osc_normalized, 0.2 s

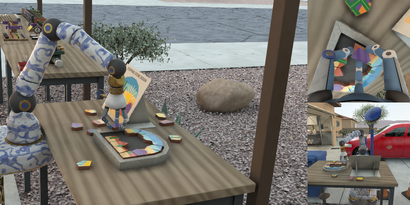R 400 -229 71, 4 10 -99, 100 5 5, 35, tips 0 -23 145, 24 14 146, -22 14 146. Base. Camera -161 -1830 709, 40 87 -30, 92 -40 6

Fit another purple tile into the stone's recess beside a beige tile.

[0.011, -0.008, -0.022, 0.002, -0.019, -0.028, 0.72, 0.000, -0.006, 0.000, -0.006, 0.007, 0.000, 0.000, 0.000, 0.000, 0.000, 0.000, 0.000]
